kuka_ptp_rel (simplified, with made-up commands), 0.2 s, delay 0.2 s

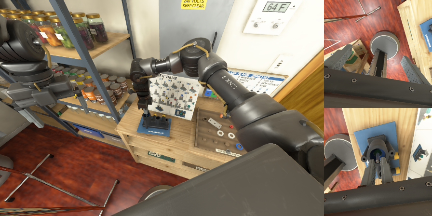R joints 98 6 -113 78 -70 12 101, 577 -85 999, 0 0 -100, 88 -48 0, 13. L joints 150 13 -140 116 -46 47 -165, 436 196 1245, -10 10 -99, 25 -96 -13, 110. Torso joints 829. Head -20 48. Camera 126 -27 1523, 63 -23 -74, -34 -94 0

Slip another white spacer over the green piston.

R: PTP_REL {A1 0.71, A2 6.90, A3 0.47, A4 9.37, A5 -0.64, A6 -2.75, A7 4.48}
R: GRIP(49.9)
L: PTP_REL {A1 0.46, A2 0.54, A3 -0.04, A4 0.65, A5 -0.01, A6 -0.15, A7 0.01}
SET_torso({t1 -0.8})
